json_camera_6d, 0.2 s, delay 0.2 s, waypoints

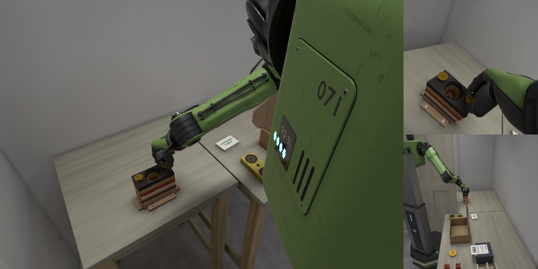R -116 98 786, 1 78 63, -67 -46 59, 15, tips 12 33 124, 24 62 125, 6 62 125, -10 41 57. Base. Camera 686, -2 -78 -62
{"arm": {"position": [-0.116, 0.098, 0.786], "rotation": [-0.745, 0.424, -0.516, -0.668, -0.460, 0.586], "gripper": 0.015, "thumb": [0.012, 0.033, 0.124], "index": [0.024, 0.062, 0.125], "middle": [0.006, 0.062, 0.125], "ring": [-0.010, 0.041, 0.057]}, "base": [0.000, 0.000, 0.000]}

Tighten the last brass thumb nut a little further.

{"arm": {"position": [-0.117, 0.098, 0.786], "rotation": [-0.750, 0.420, -0.510, -0.661, -0.463, 0.590], "gripper": 0.000, "thumb": [0.017, 0.051, 0.118], "index": [0.022, 0.054, 0.123], "middle": [0.006, 0.051, 0.121], "ring": [-0.010, 0.042, 0.056]}, "base": [0.000, 0.000, -0.001]}
